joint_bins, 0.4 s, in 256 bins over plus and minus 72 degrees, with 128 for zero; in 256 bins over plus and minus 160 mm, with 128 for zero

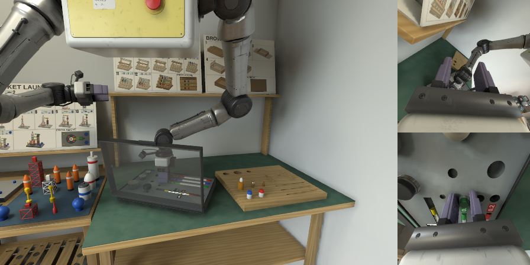R joints 39 13 -114 92 33 -68 14, 215 -3 45, 0 0 -100, 100 -1 0, 25. L joints -37 18 23 131 114 -66 -50, 255 250 391, 47 -88 0, -76 -41 50, 47. Torso joints 766. Base. Camera -562 -199 422, 97 7 -22, 7 -100 2

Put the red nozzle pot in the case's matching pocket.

130 130 129 136 129 123 130 81 128 128 128 128 128 128 128 127 128 128 128 128
